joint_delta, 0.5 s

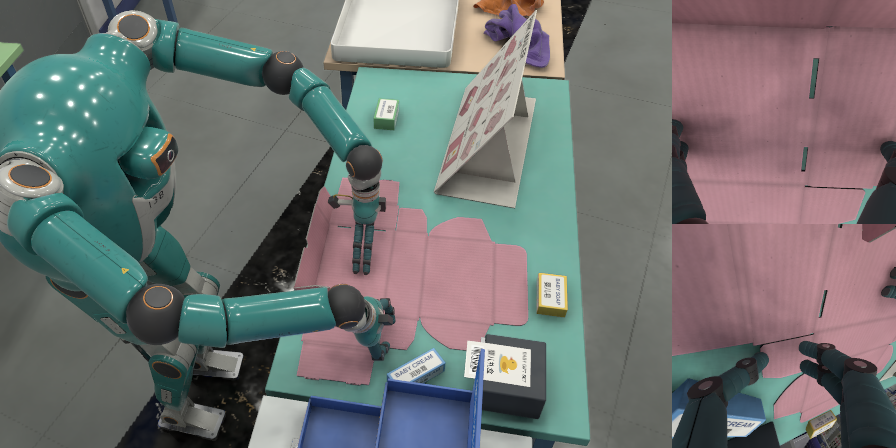R joints 80 49 -75 60 104 -53 -73, 644 -189 27, 23 38 -89, -11 92 37, 33, tips 0 -26 145, 12 24 147, -12 25 146. L joints 84 28 -73 60 79 -79 -41, 568 72 -4, 1 -1 -100, -1 100 -1, 126, tips 0 102 125, 12 -102 128, -12 -102 129. Torso joints 465. Base. Camera 750 -878 1139, -17 64 -75, 98 19 -6

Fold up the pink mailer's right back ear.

R505495501496499499503499t500501500i500500500m500500500 L501475479471486492495500t500494506i500510507m500507505 T498 B500500500
